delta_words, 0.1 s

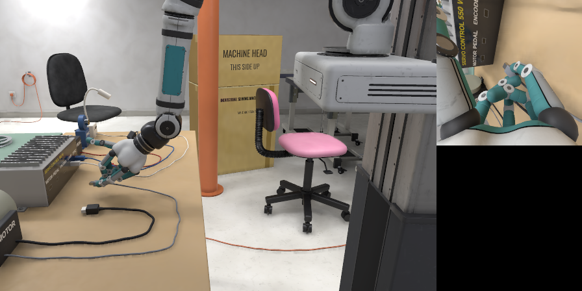R -324 399 881, -77 64 -2, 53 62 -57, 91, tips 0 -125 123, 15 -5 150, -13 -17 93, -10 11 150, 12 4 124. Camera 452, 0 32 95, 100 -1 0

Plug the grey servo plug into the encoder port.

R left 34 up 5 away 40 ccw 2 close 15t500499500i493504496m500500500r507494496l501500499
